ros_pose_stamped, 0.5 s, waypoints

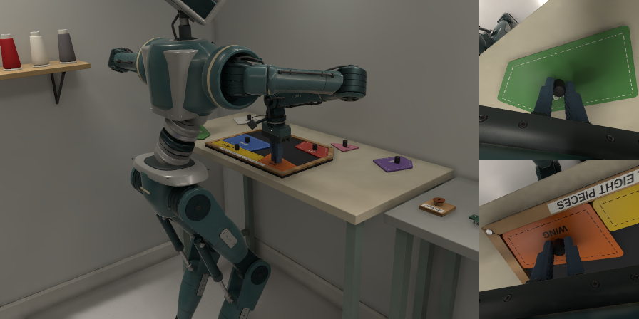R 264 -147 30, 1 0 -100, 13 99 0, 17. L 278 389 22, 0 0 -100, 72 70 0, 17. Base. Camera -720 -1245 575, 56 75 -35, 79 -61 -4
right_pose: {position: {x: 0.2638, y: -0.1466, z: 0.0302}, orientation: {x: 0.065, y: 0.998, z: 0.001, w: 0.003}}
right_gripper: {position: 0.0170}
left_pose: {position: {x: 0.2775, y: 0.3894, z: 0.0223}, orientation: {x: -0.390, y: -0.921, z: -0.001, w: 0.002}}
left_gripper: {position: 0.0171}
base: {forward: 0.0000, left: 0.0000, turn_left: 0.000}

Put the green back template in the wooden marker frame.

right_pose: {position: {x: 0.2663, y: -0.1485, z: 0.0491}, orientation: {x: 0.069, y: 0.998, z: 0.001, w: 0.003}}
right_gripper: {position: 0.0754}
left_pose: {position: {x: 0.2812, y: 0.3710, z: 0.0653}, orientation: {x: -0.438, y: -0.899, z: -0.001, w: 0.003}}
left_gripper: {position: 0.0104}
base: {forward: -0.0002, left: 0.0000, turn_left: 0.000}
